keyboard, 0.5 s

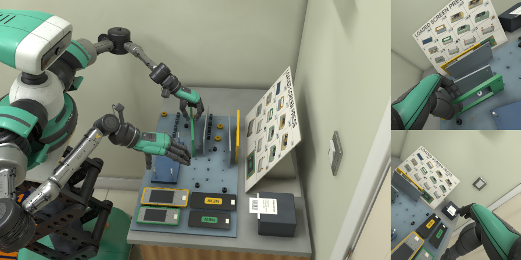R -98 828 815, 25 97 1, 96 -25 7, 96, tips 15 -12 123, 21 106 124, 4 106 125, -13 107 122, -28 104 102. L -34 976 1198, 3 100 -6, -100 2 -6, 14, tips 15 -32 125, 24 -61 126, 6 -62 125, -10 -42 58, -22 -41 52. Base. Camera 1080, -1 66 75, 100 2 0

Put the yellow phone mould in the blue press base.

L> d79 r35 s10 i2 e4 j1 z3 ring 0 1 5 little 0 1 4
